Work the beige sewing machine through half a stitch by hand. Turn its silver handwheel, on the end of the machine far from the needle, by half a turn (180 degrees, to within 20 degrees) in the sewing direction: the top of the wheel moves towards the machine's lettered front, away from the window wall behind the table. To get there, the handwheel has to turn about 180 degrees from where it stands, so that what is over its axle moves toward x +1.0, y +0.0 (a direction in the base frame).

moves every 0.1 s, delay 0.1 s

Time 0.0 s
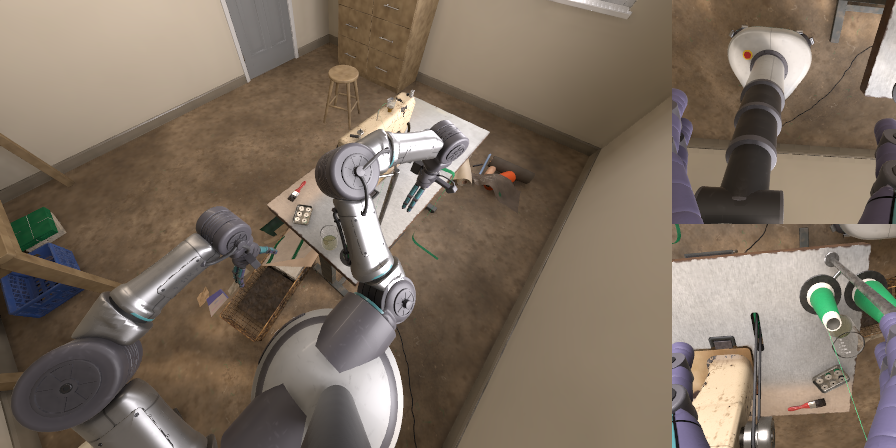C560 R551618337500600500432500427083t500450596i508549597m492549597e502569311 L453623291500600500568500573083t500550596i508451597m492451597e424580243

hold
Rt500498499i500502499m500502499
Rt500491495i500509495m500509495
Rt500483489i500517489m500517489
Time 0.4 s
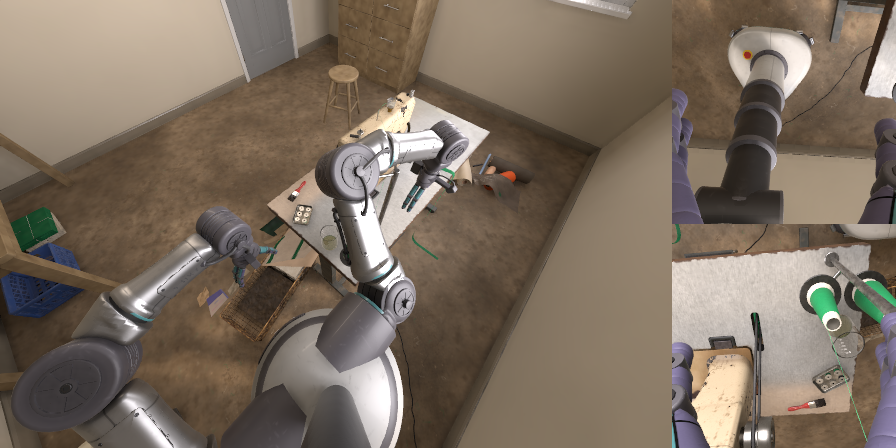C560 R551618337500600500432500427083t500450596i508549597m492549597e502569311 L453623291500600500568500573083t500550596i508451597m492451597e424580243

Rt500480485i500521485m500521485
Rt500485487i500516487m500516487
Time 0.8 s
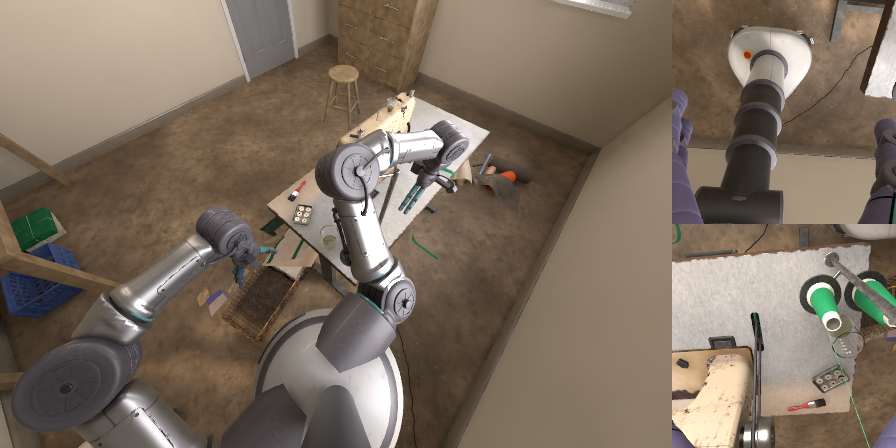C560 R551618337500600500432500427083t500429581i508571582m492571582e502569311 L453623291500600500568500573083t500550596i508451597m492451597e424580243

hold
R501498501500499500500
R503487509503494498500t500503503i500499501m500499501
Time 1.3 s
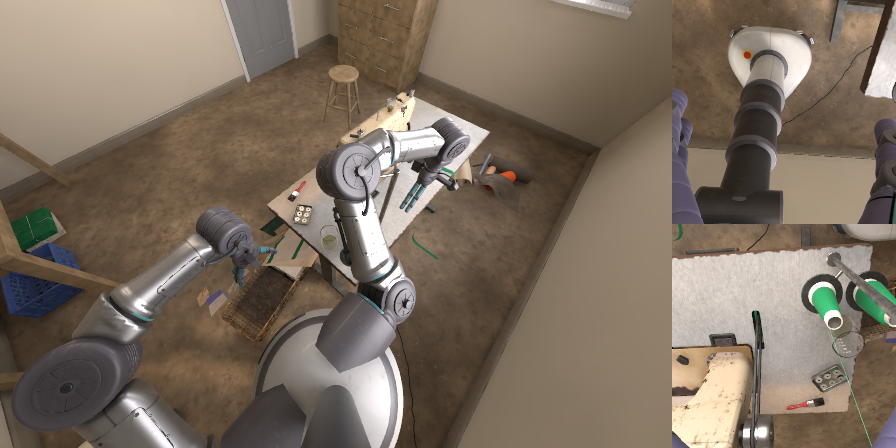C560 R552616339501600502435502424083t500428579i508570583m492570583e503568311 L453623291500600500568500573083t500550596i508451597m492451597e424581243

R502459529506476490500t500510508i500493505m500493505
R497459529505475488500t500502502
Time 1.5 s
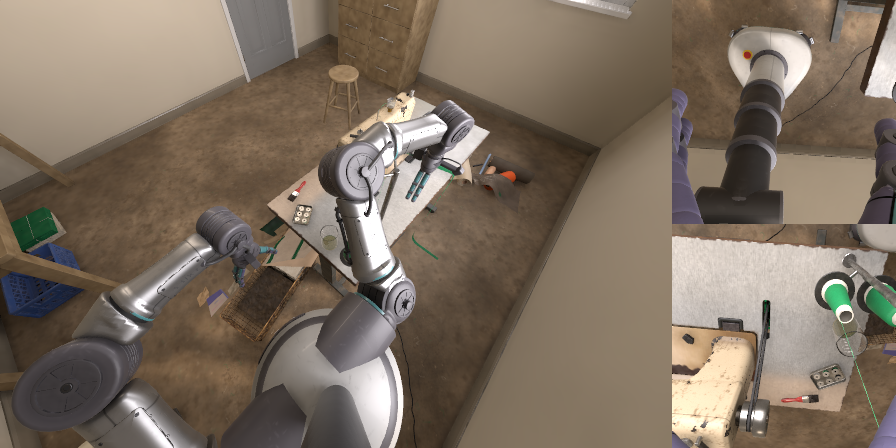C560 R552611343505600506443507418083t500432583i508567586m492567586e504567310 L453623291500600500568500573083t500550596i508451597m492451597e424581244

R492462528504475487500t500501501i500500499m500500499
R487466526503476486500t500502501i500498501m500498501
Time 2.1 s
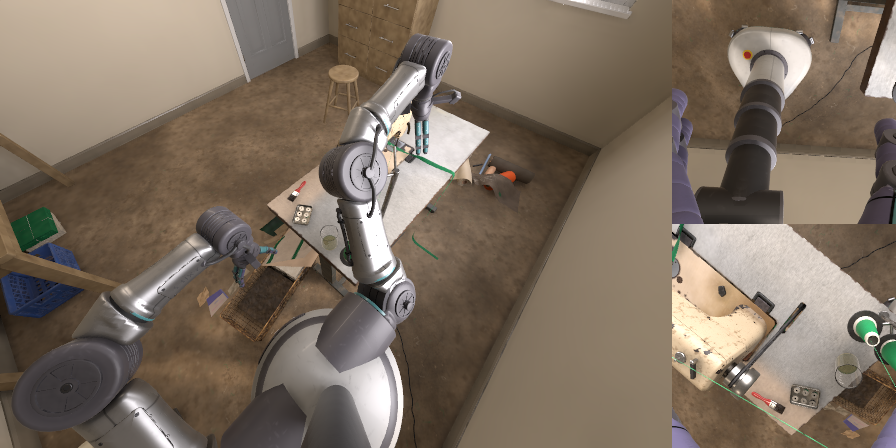C560 R545585362531592523505523403083t500438589i508558591m492558591e503566309 L453623291500600500568500573083t500550596i508451597m492451597e424581244

R458493526502482479500t500501501i500502499m500502499
R453501528505485478500t500501500i500502499m500502499
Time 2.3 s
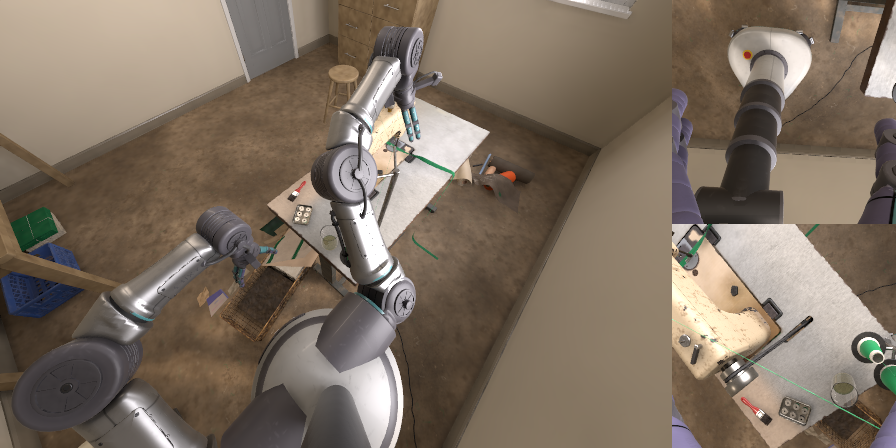C560 R537582368540587529523521405083t500439589i508558592m492558592e499569309 L453623291500600500568500573083t500550596i508451597m492451597e424581244

R450510529508489478500i500501499m500501499
R450518529511493479500
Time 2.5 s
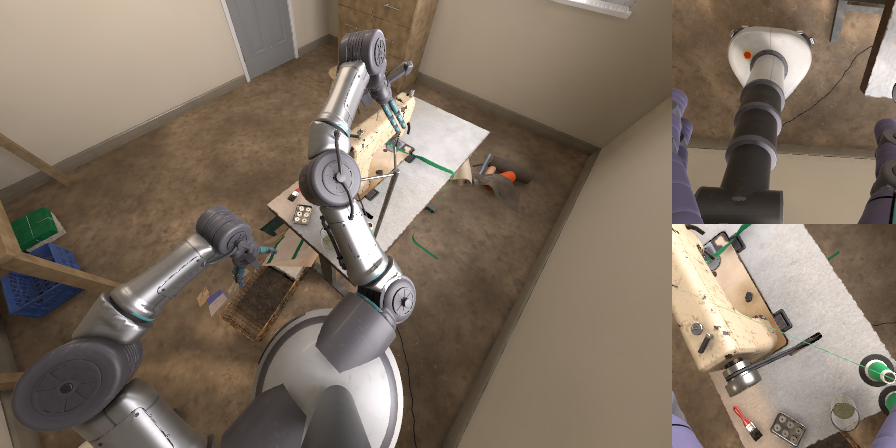C560 R530582373548580535535519408083t500440590i508559591m492559591e493573310 L453623291500600500568500573083t500550596i508451597m492451597e424581244

R453524527515497480500t500499500
R459529523519501481500
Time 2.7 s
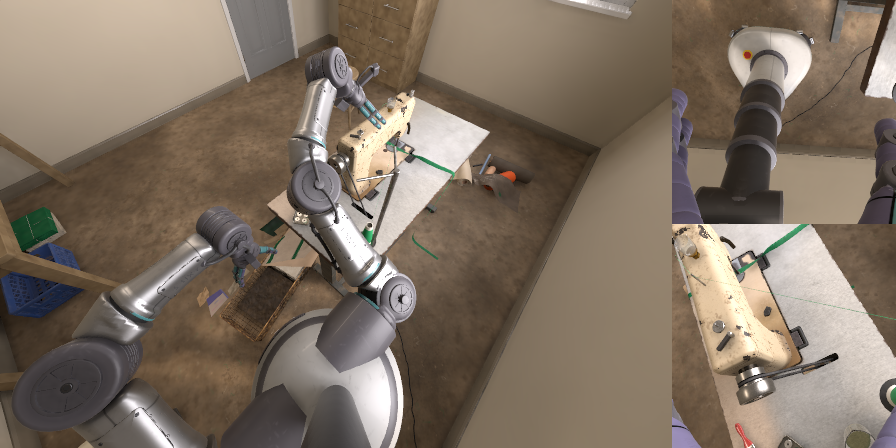C560 R516586381560565546546519413083t500440590i508559591m492559591e486581311 L453623291500600500568500573083t500550596i508451597m492451597e424581244

R465531519522504483500
R471533513524505485500e488555506
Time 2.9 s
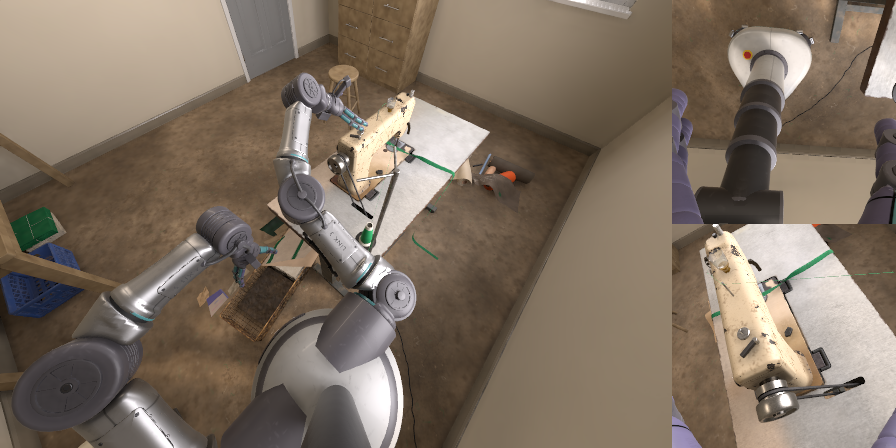C560 R507592386569548554549524416083t500439590i508559591m492559591e480591311 L453623291500600500568500573083t500550596i508451597m492451597e424581244

R475536509524505486500e496556506
R475542505525502488500
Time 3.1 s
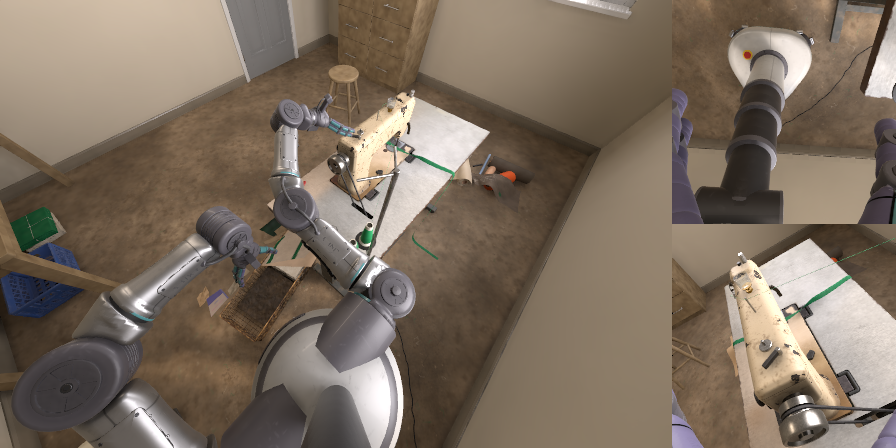C560 R500599390576530558549533420083t500439590i508559591m492559591e478602312 L453623291500600500568500573083t500550596i508451597m492451597e424580244

R476546502524498490500
R477541502517494494500
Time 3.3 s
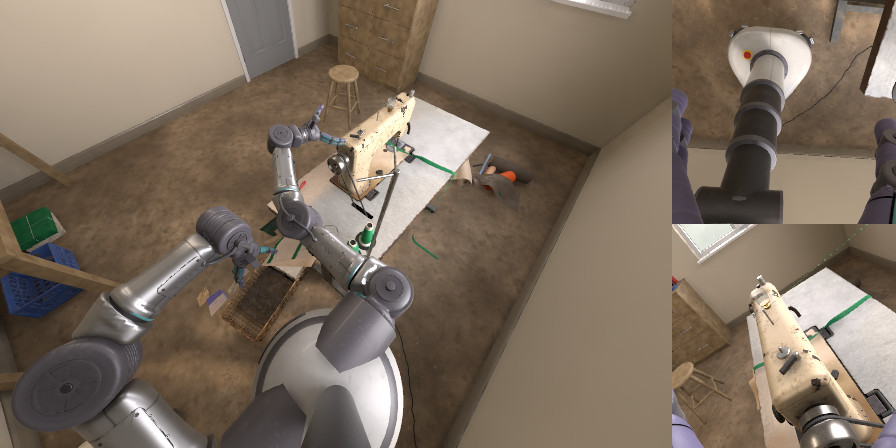C560 R494608391579511561552543426083t500439590i508559591m492559591e478614313 L453623291500600500568500573083t500550596i508451597m492451597e424580243

R481532502510491497500
R489518501505493499500
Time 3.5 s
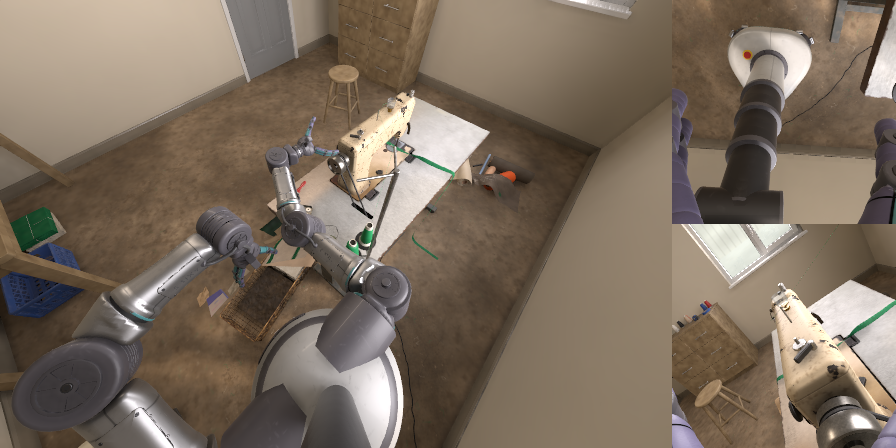C560 R489617392576498565557549435083t500439590i508559590m492559590e479622313 L453623291500600500568500573083t500550596i508451597m492451597e424581244

hold
hold
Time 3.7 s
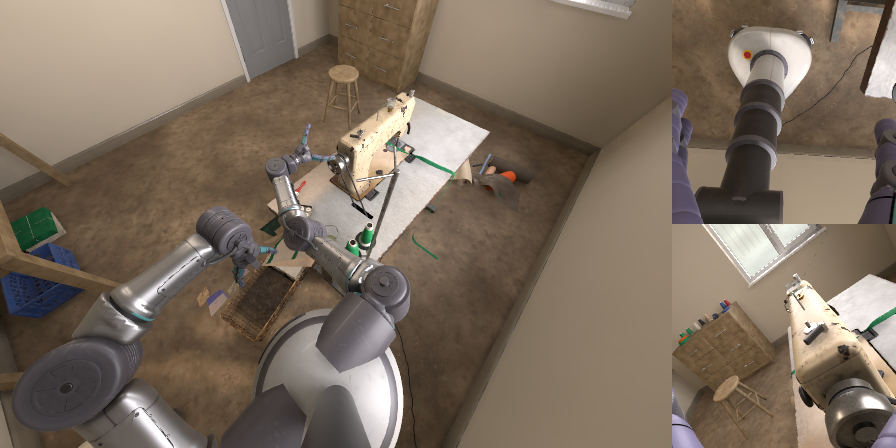C560 R486621392572494569562551440083t500439590i508559590m492559590e479626312 L453623291500600500568500573083t500550596i508451597m492451597e424581243

hold
hold
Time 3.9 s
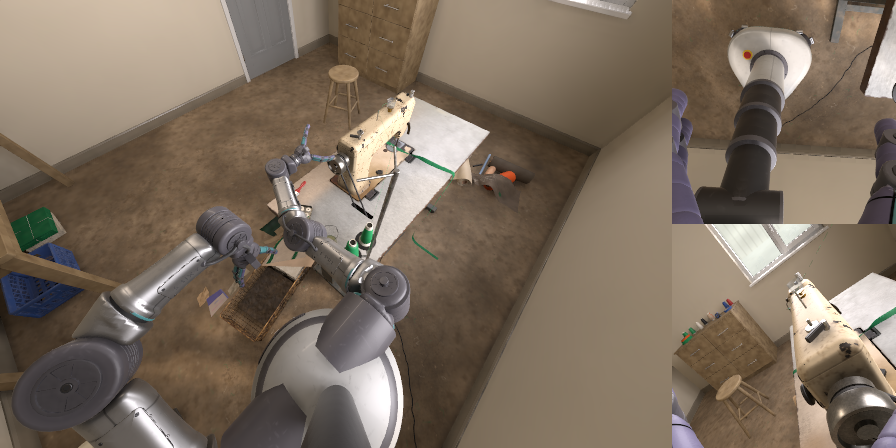C560 R486622392572494569562552440083t500439590i508559590m492559590e479626312 L453623291500600500568500573083t500550596i508451597m492451597e424581244

hold
R500498500
hold
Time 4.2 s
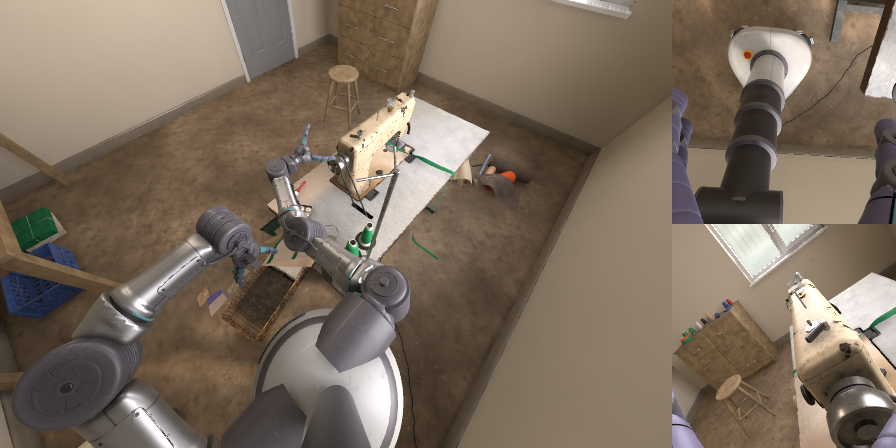C560 R486621392572494569562552440083t500439590i508559590m492559590e479626312 L453623291500600500568500573083t500550596i508451597m492451597e424581244

hold
hold
R501501500 L500501499
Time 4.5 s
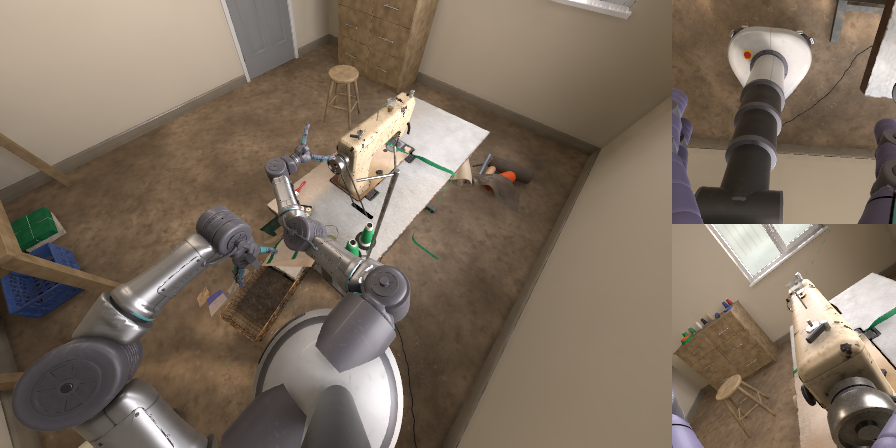C560 R486621392572494569562552440083t500439590i508559590m492559590e479625312 L453623291500600500568500573083t500550596i508451597m492451597e424581244

R501506500e500506500 L500505499e500506500
R500512499e500513500 L500512500e500513500
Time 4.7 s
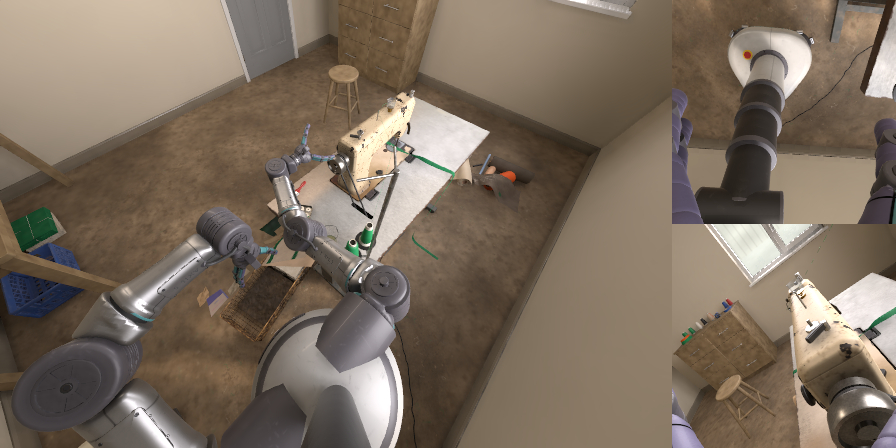C560 R486621392572494569562552440083t500439590i508559590m492559590e479625312 L453623291500600500568500573083t500550596i508451597m492451597e424580243

R500518499e500518500 L500518500e500518500
R500522500e501520501 L500522500e500520500
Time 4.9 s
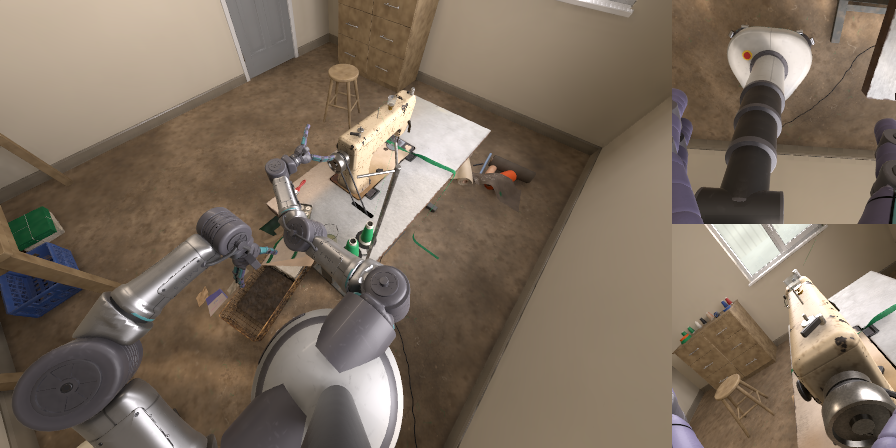C560 R486622392572494569562552440083t500439590i508559590m492559590e479626312 L453623291500600500568500573083t500550596i508451597m492451597e424581244

R500524500e501521501 L500524500e500522500
R500521500e500520501 L501521500e500521500
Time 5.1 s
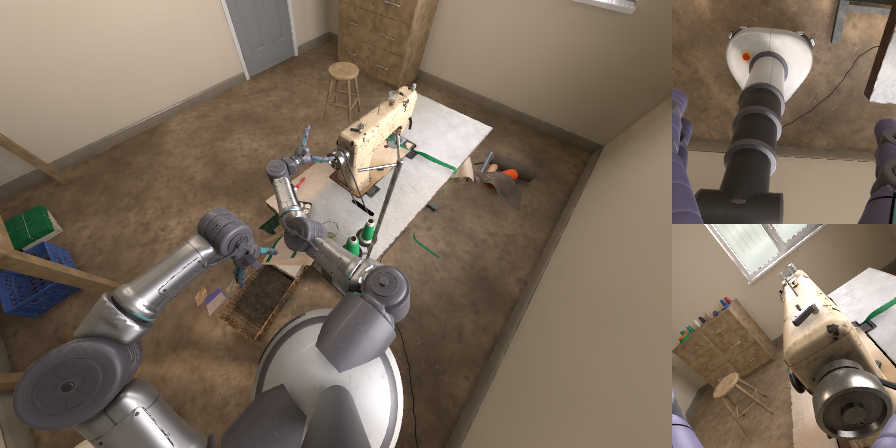C560 R486623392572494569562552440083t500439590i508559590m492559590e479625312 L453624291500600500568500573083t500550596i508451597m492451597e424580244

R500519500e500520500 L501519500e500520500
R501519499e500520500 L500519499e500520500
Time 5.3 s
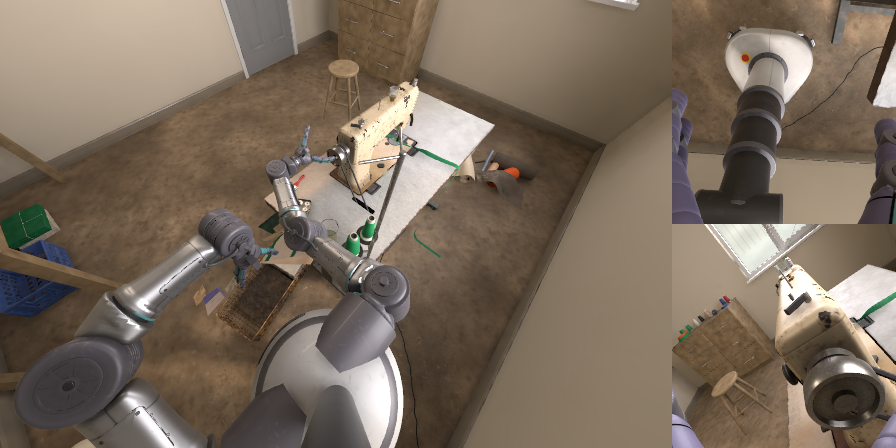C560 R486623392572494569562552440083t500439590i508559590m492559590e479625312 L453624291500600500568500573083t500550596i508451597m492451597e424580244

R501520499e500519500 L500520499e499519500
R500517500e500517501 L500517500e500517500
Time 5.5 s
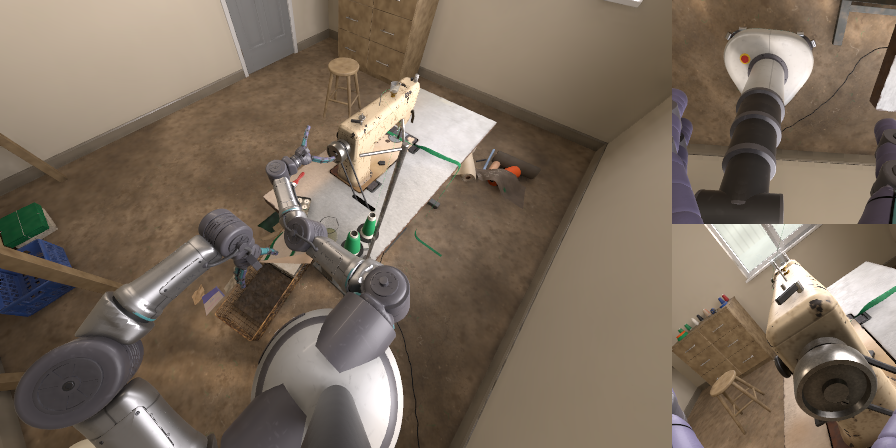C560 R486623392572494569562552440083t500439590i508559590m492559590e479625312 L453625291500600500568500573083t500550596i508451597m492451597e424580244

R500516500e500517501 L500517500e501518500
R500518500e500519500 L500518500e500519500
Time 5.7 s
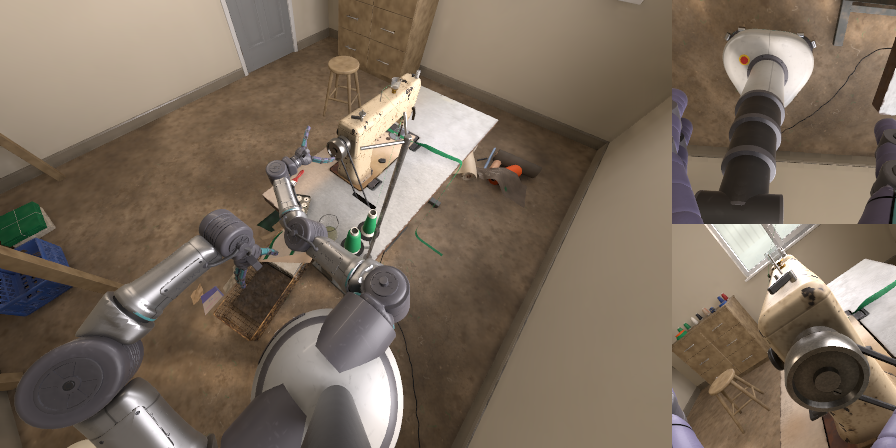C560 R486623392572494569562551440083t500439590i508559590m492559590e479626312 L453625291500600500568500573083t500550596i508451597m492451597e424581244

R500519499e500519500 L500519500e500519500
R500516499e500517500 L500517500e500517500
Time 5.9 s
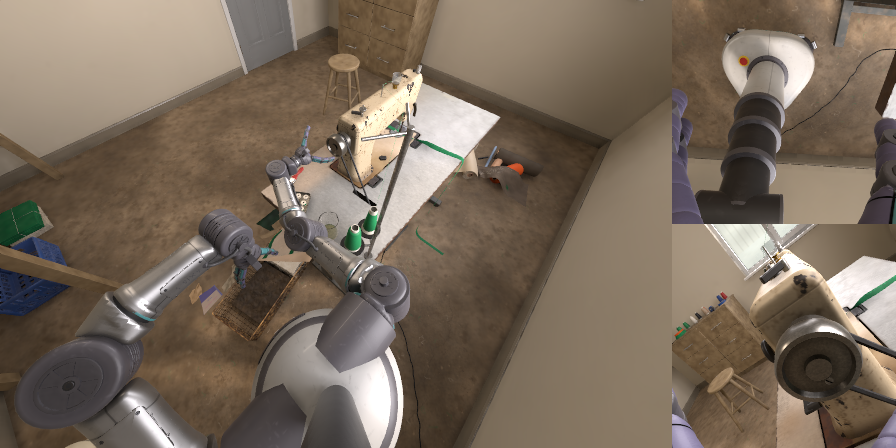C560 R486623392572494569562552440083t500439590i508559590m492559590e479625312 L453625291500600500568500573083t500550596i508451597m492451597e424580244

R500515500e500516500 L500515499e500516499
R501517500e500517501 L500517499e500518499
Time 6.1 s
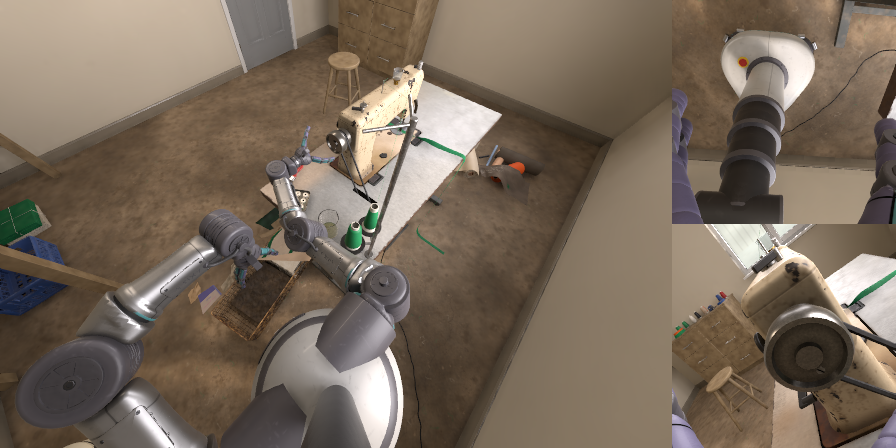C560 R486623392572494569562551440083t500439590i508559590m492559590e479626312 L453625291500600500568500573083t500550596i508451597m492451597e424581244

R500517500e500518500 L500517500e501518500
R500516500e499518500 L501516500e501518500
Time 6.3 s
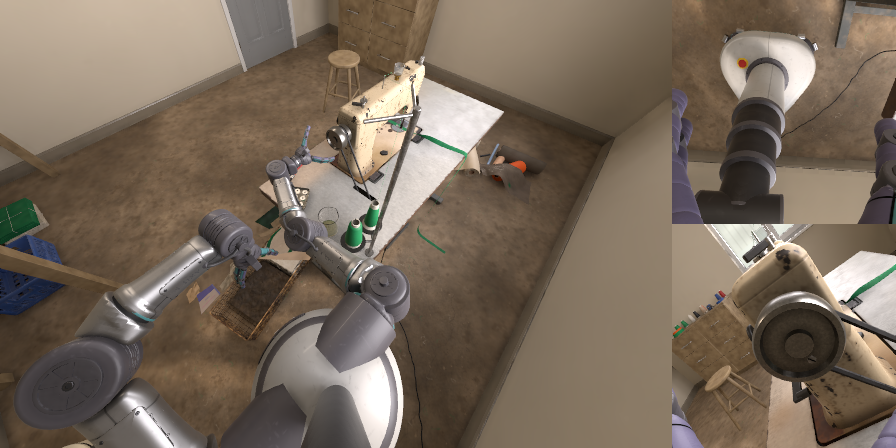C560 R486623392572494569561552440083t500439590i508559590m492559590e479625312 L453625291500600500568500573083t500550596i508451597m492451597e424580244

R500512500e499516500 L501512500e501516499
R500506499e499509500 L500506500e501509499
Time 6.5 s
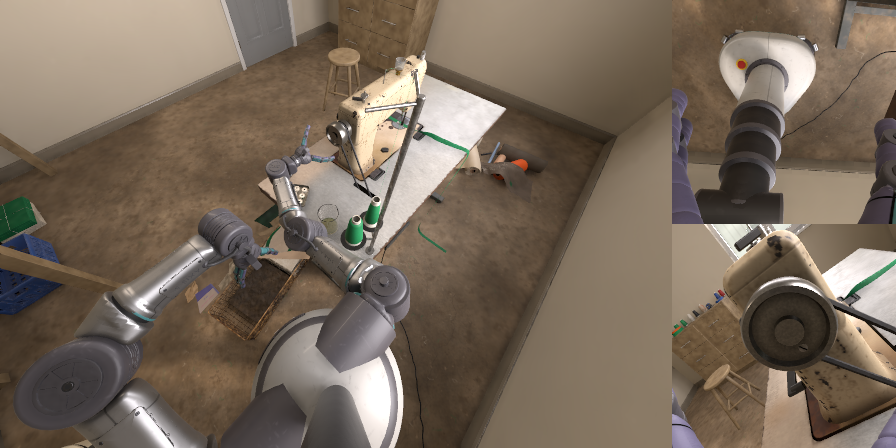C560 R486622392572494569562551440083t500439590i508559590m492559590e479625312 L453624291500600500568500573083t500550596i508451597m492451597e424580244

Le500503500
hold
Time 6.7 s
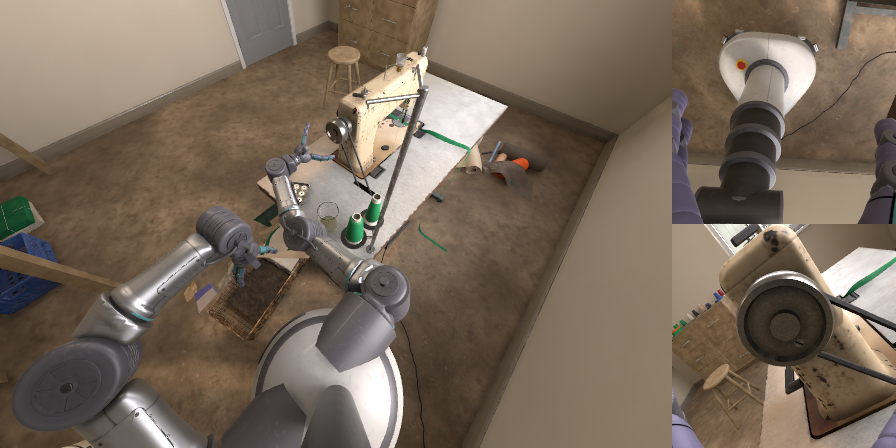C560 R486621392572494569561552440083t500439590i508559590m492559590e479625312 L453623291500600500568500573083t500550596i508451597m492451597e424580243

hold
R508503511498497501500t500505503i500498502m500498502
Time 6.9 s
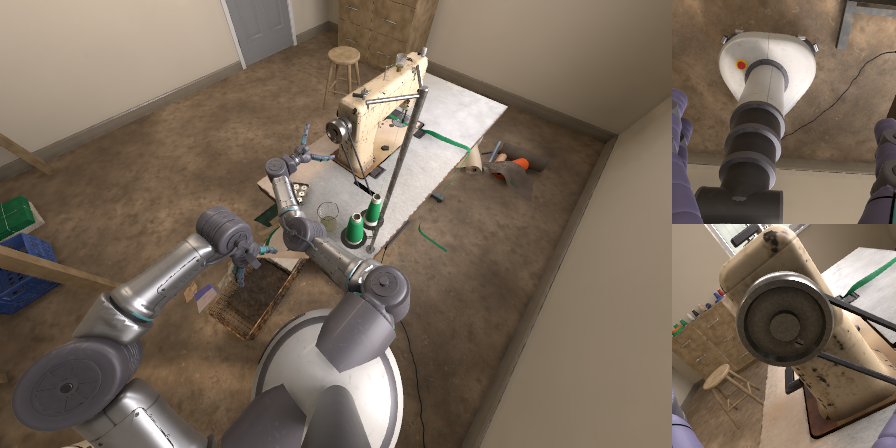C560 R486621392572494569562552440083t500439590i508559590m492559590e479626312 L453623291500600500568500573083t500550596i508451597m492451597e424581244

R516506521497493501500t500504502i500499500m500499500
R518507522497492501500t500513506i500492504m500492504
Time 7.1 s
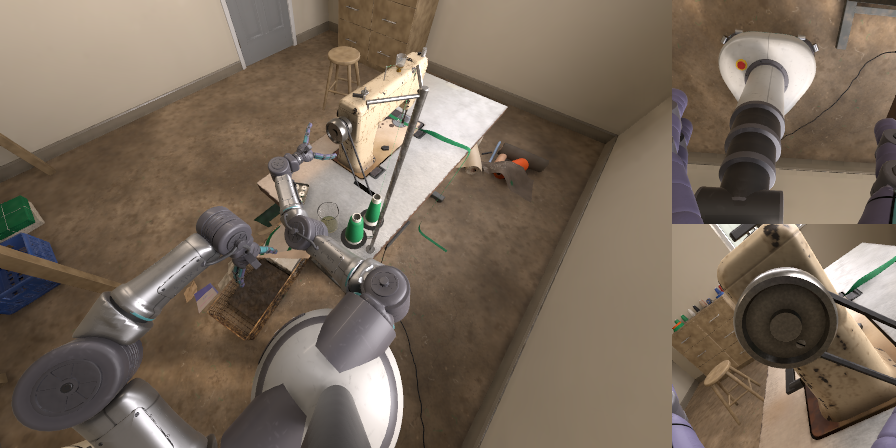C560 R489622395570496572563551442083t500442591i508559591m492559591e480625313 L453623291500600500568500573083t500550596i508451597m492451597e424581244

R515506520497493502500t500502501i500498501m500498501
R513505518497494502500t500504502i500497502m500497502
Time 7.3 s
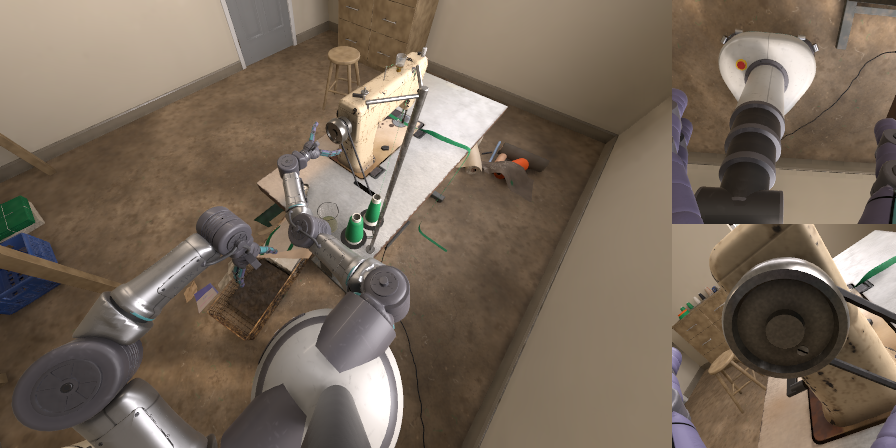C560 R491623399566497575566550444083t500445593i508557592m492557592e481626314 L453623291500600500568500573083t500550596i508451597m492451597e424581244

R512505516498495501500t500514505i500489505m500489505
R511503513499497501500t500500501i500499501m500499501
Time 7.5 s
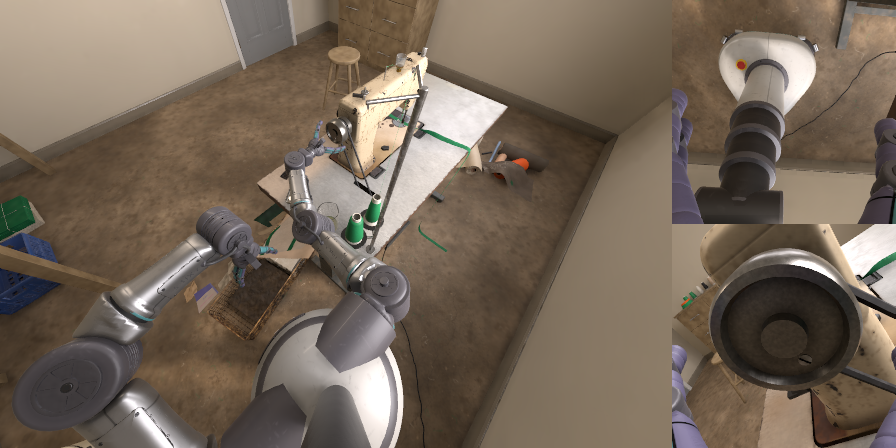C560 R495625404562501578568550446083t500448595i508555593m492555593e484626317 L453623291500600500568500573083t500550596i508451597m492451597e424581244

R508501511t500498500i500498502m500498502
R505500506
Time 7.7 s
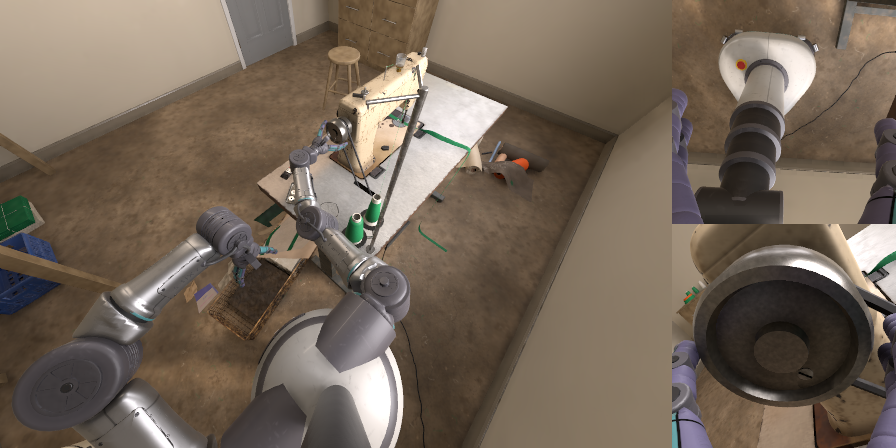C560 R497625407561501579568550447083t500451597i508551595m492551595e486625319 L453623291500600500568500573083t500550596i508451597m492451597e424581244

Ri500498501m500498501
hold
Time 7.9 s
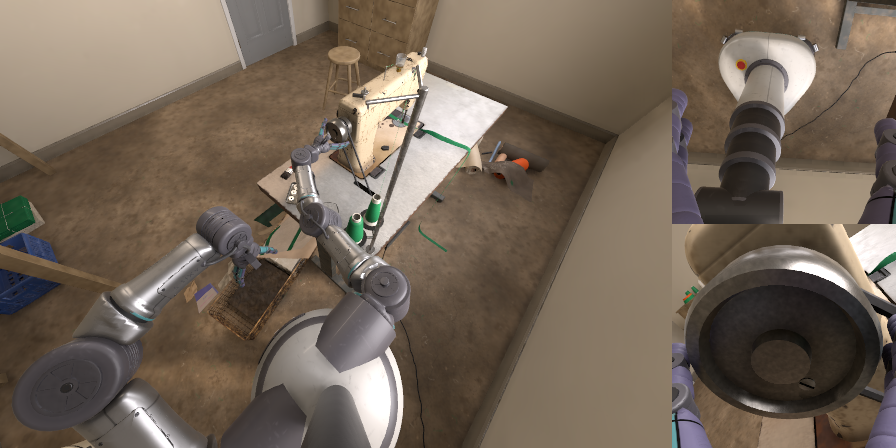C560 R498625408561501579568550447083t500448596i508551596m492551596e488624321 L453623291500600500568500573083t500550596i508451597m492451597e424581244

Rt500502501i500496501m500496501
Ri500494500m500494500
Ri500494500m500494500
Rt500501500i500495500m500495500
Ri500495500m500495500
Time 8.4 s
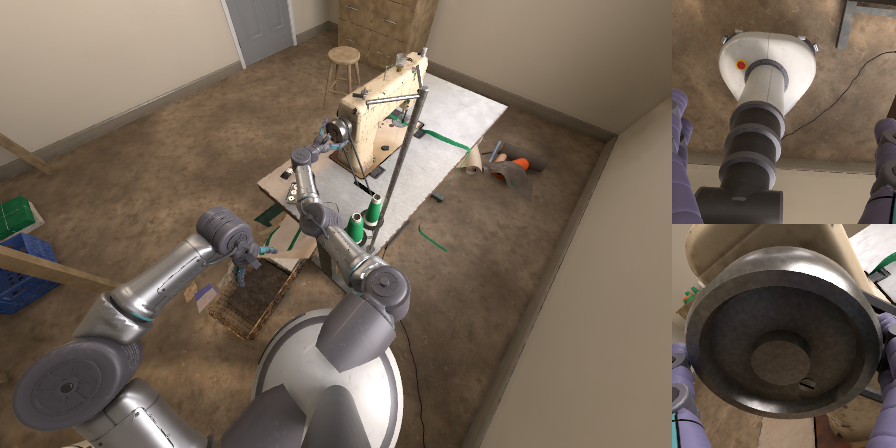C560 R498625408561501579568550447083t500449596i508544597m492543597e488624321 L453623291500600500568500573083t500550596i508451597m492451597e424581244

Rt500509503i500493502m500494502
Rt500530505i500479502m500479502
Rt500548499i500464498m500465498
Rt500552494i500458495m500459494
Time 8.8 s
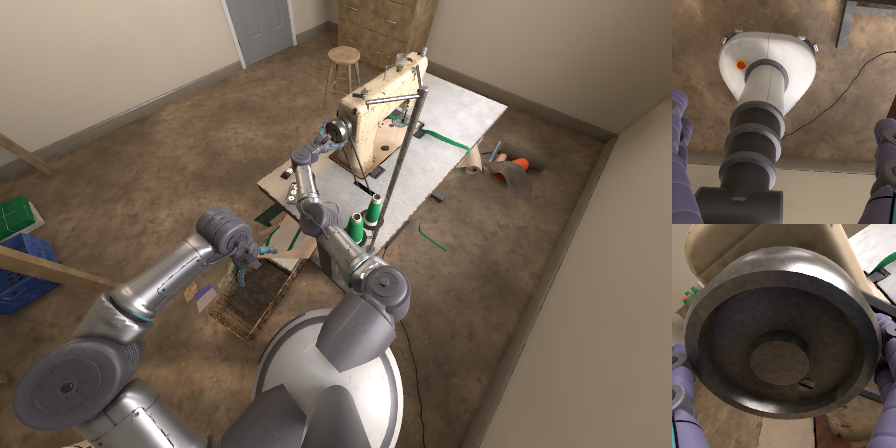C560 R498625408561501579568550447078t500453597i508543597m492542597e488624321 L453623291500600500568500573083t500550596i508451597m492451597e424581244

Rt500549493i500456493m500457493
Rt500547492
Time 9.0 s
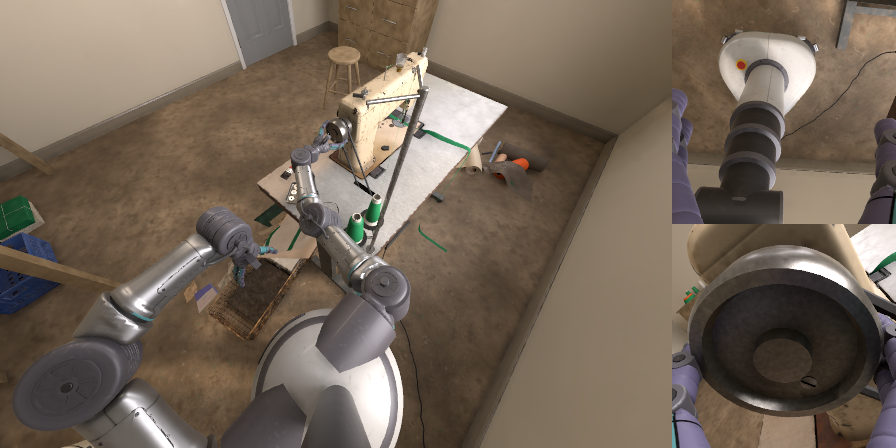C560 R498625408561501579568550447073t500458598i508543597m492542597e488624320 L453623291500600500568500573083t500550596i508451597m492451597e424581244

Rm500456492
hold
R502500500499500498500
R501500500492499489500
